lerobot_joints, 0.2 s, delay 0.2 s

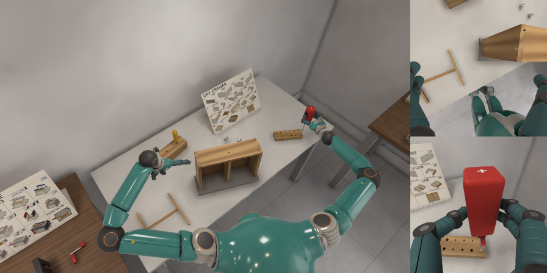R joints 79 81 -76 75 -164 10 -7, 742 -479 223, 95 2 -31, 3 -100 4, 34, tips 0 -22 142, 12 30 148, -12 30 148. L joints 103 110 -65 116 -61 78 -48, 420 336 338, 29 -28 -91, 10 -94 32, 126, tips 0 92 134, 12 -90 136, -12 -90 136. Torso joints 449. Base. Camera -203 241 1403, 60 -6 -80, -13 -99 -2
{"right_j1.pos": 78.9, "right_j2.pos": 80.7, "right_j3.pos": -76.2, "right_j4.pos": 74.6, "right_j5.pos": -164.2, "right_j6.pos": 9.8, "right_j7.pos": -7.2, "right_grip.pos": 27, "right_thumb_x.pos": 0.0, "right_thumb_y.pos": -21.6, "right_thumb_z.pos": 142.0, "right_index_x.pos": 11.5, "right_index_y.pos": 30.0, "right_index_z.pos": 147.7, "right_middle_x.pos": -11.5, "right_middle_y.pos": 30.0, "right_middle_z.pos": 147.6, "left_j1.pos": 102.5, "left_j2.pos": 110.0, "left_j3.pos": -64.5, "left_j4.pos": 116.1, "left_j5.pos": -61.0, "left_j6.pos": 77.5, "left_j7.pos": -47.9, "left_grip.pos": 100, "left_thumb_x.pos": 0.0, "left_thumb_y.pos": 91.6, "left_thumb_z.pos": 134.3, "left_index_x.pos": 11.5, "left_index_y.pos": -90.4, "left_index_z.pos": 135.9, "left_middle_x.pos": -11.5, "left_middle_y.pos": -90.5, "left_middle_z.pos": 135.9, "t1.pos": 448.7, "forward.pos": 0.0, "left.pos": 0.0, "turn_left.pos": 0.0}

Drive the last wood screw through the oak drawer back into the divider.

{"right_j1.pos": 77.2, "right_j2.pos": 80.0, "right_j3.pos": -74.4, "right_j4.pos": 74.1, "right_j5.pos": -165.0, "right_j6.pos": 9.9, "right_j7.pos": -7.1, "right_grip.pos": 16, "right_thumb_x.pos": 0.0, "right_thumb_y.pos": 16.9, "right_thumb_z.pos": 119.5, "right_index_x.pos": 11.5, "right_index_y.pos": -10.2, "right_index_z.pos": 129.9, "right_middle_x.pos": -11.5, "right_middle_y.pos": -10.4, "right_middle_z.pos": 129.8, "left_j1.pos": 102.5, "left_j2.pos": 110.1, "left_j3.pos": -64.6, "left_j4.pos": 116.1, "left_j5.pos": -61.0, "left_j6.pos": 77.5, "left_j7.pos": -48.0, "left_grip.pos": 100, "left_thumb_x.pos": 0.0, "left_thumb_y.pos": 91.3, "left_thumb_z.pos": 134.6, "left_index_x.pos": 11.5, "left_index_y.pos": -90.0, "left_index_z.pos": 135.9, "left_middle_x.pos": -11.5, "left_middle_y.pos": -89.9, "left_middle_z.pos": 135.9, "t1.pos": 448.8, "forward.pos": 0.3, "left.pos": -0.1, "turn_left.pos": 0.0}
